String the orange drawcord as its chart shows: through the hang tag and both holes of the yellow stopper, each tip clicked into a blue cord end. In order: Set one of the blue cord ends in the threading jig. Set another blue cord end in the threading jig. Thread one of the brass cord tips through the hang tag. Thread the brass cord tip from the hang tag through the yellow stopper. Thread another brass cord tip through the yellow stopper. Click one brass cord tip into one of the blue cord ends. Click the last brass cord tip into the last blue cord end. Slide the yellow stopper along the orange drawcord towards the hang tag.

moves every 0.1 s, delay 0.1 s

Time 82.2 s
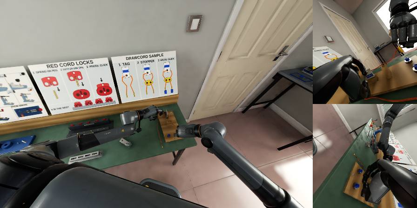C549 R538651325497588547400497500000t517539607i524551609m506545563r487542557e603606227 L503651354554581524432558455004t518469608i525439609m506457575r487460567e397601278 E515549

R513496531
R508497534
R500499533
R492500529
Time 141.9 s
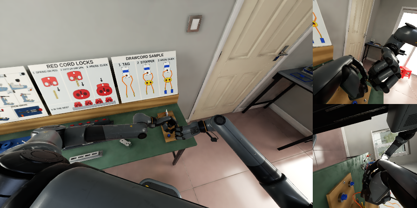C549 R529647320447573543421475445000t517537608i524550609m506545564r486543557e602606234 L527644324568560457439513422000t515459607i524452608m506455564r486457556e401595291 E515549

Rt500499500i500501500
Rt500498500i500502500 Lt503494498
Rt501495500i501507500m500499503r500499502 Li499506496
Rt501493499i501510500m500500506r500499505
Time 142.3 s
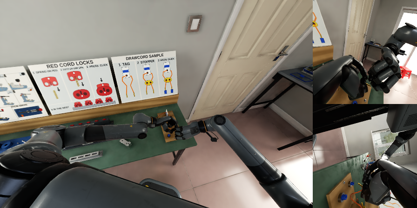C549 R529647320447573543421475444000t516536608i524551609m506545564r486543557e602606234 L527644324568560457439513422000t515459607i524452608m506455564r486457557e401595291 E515549

Rt501496499m500499507r500499505 Lt503494497
Rm500500506r500499506 Lt503497499i500501499
Ri500502500m500500505r500499505 Lm500501502r500501502
Rr500499504 Lt502499500i500500499m500501503r500501503
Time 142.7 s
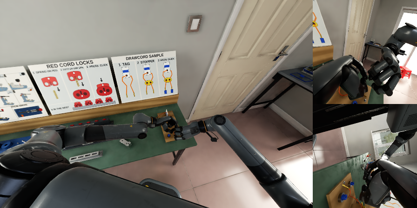C549 R529647320447573543421475444005t517531607i525561609m506544572r487541564e602606234 L527644324568560457439513422000t515459607i524451609m506455564r486457557e401595291 E515549

Rm500500502 Li500500499m500501505r500501504
Lt502499499r500501503
hold
hold
